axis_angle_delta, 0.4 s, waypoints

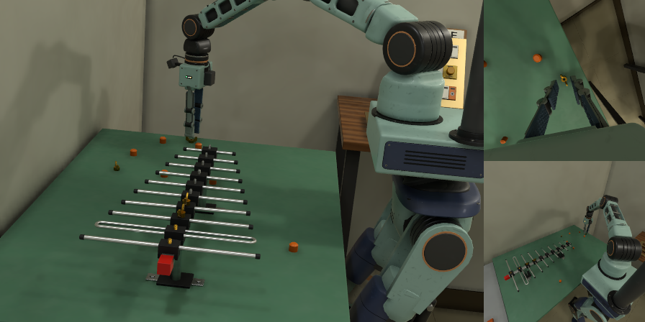R 541 -419 45, 0 -1 -100, -24 -97 1, 32. Base. Camera 275 1578 658, 6 -94 -33, -99 -9 8

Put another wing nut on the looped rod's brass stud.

position: 0.1 0.1 -2.3; rotation: -0.39 -0.40 0.83 0.5
base: 0.0 0.0 0.0
